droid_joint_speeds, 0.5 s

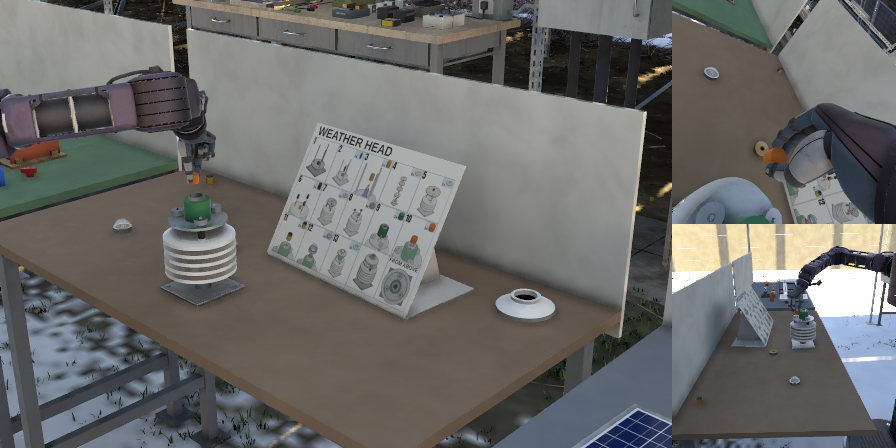R joints 102 48 -111 102 83 -39 20, 543 -115 217, 2 3 -100, 77 64 3, 16, tips 14 23 104, 20 51 105, 6 52 105, -9 36 47, -18 35 43. Torso joints 754. Base. Camera -522 -1543 791, 67 65 -36, 69 -72 -1

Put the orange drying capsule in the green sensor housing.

[0.04, 0.44, 0.05, 0.21, 0.29, -0.12, -0.54, 0.98, 0.000, 0.000, 0.000, 0.000, 0.000, 0.000, 0.000, 0.000, 0.000, 0.000, 0.000, 0.000, 0.000, 0.000, 0.000, 0.000, 0.000, 0.000, 0.000]
